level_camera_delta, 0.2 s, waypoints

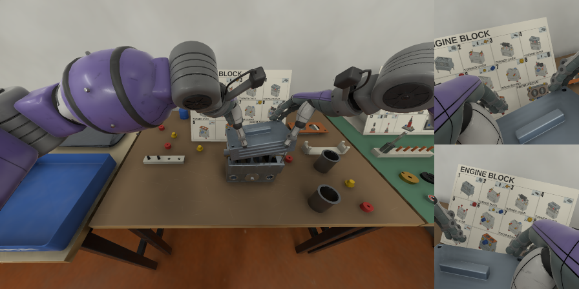R 172 247 311, -43 91 0, -1 -1 100, 95, tips 15 -10 124, 21 99 125, 8 102 124, -13 109 120. L 65 252 311, 43 90 -2, 0 -3 -100, 92, tips 16 7 124, 21 -98 127, 4 -103 125, -13 -103 121. Base. Head 0 45. Camera 1265, 0 71 71, 100 0 0

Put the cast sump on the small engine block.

R501502500497501500501t500487494i500515493m496512496r500509495 L501500500501500500504t495525487i500481491m500485493r500484493 B500500500 E500500
